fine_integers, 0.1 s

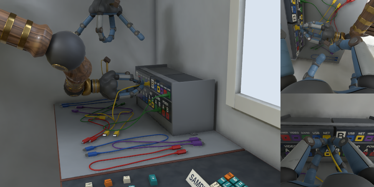R 813 155 950, 100 -2 -4, -4 -72 -69, 2, tips 0 -10 177, 10 0 178, -1 11 178, -13 0 178. L 677 148 1138, 0 0 -100, -54 -84 0, 23, tips 0 21 163, 146 0 158, 0 -21 163, -146 0 158. Base. Camera 459 -1057 1209, 27 93 -23, 96 -29 -3
81310,15529,94994,-18154,7448,-17581,163,0,-1037,17689,1016,-8,17769,-97,1085,17754,-1257,9,17765,67695,14761,113791,30131,-8879,-78,2305,0,2138,16260,14589,-14,15773,-5,-2126,16296,-14557,28,15750,0,0,0

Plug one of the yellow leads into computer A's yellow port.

81170,15447,94981,-18157,7428,-17553,4809,0,-3629,17829,3723,-9,17841,9,3691,17819,-3723,2,17848,67608,14705,113864,30135,-8881,-62,2317,0,2145,16253,14589,-15,15790,-6,-2140,16291,-14524,32,15806,0,0,0
